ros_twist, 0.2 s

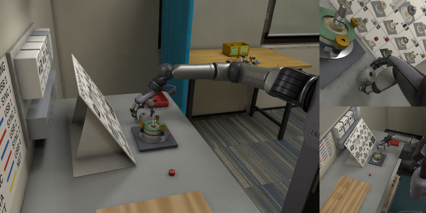R 369 -576 31, 0 0 -100, 97 -24 0, 55, tips 13 5 105, 20 73 105, 5 73 105, -8 34 55. Base. Camera 872 263 546, -51 -74 -43, -83 56 4

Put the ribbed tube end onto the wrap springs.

twist: {linear: {x: 0.002, y: 0.001, z: -0.001}, angular: {x: 0.00, y: 0.00, z: 0.00}}
gripper: {position: 0.055}
thumb: {thumb_x: 0.000, thumb_y: 0.000, thumb_z: 0.000}
index: {index_x: 0.000, index_y: 0.000, index_z: 0.000}
middle: {middle_x: 0.000, middle_y: 0.000, middle_z: 0.000}
ring: {ring_x: 0.000, ring_y: 0.000, ring_z: 0.000}
cmd_vel: {linear: {x: 0.000, y: 0.000}, angular: {z: 0.00}}
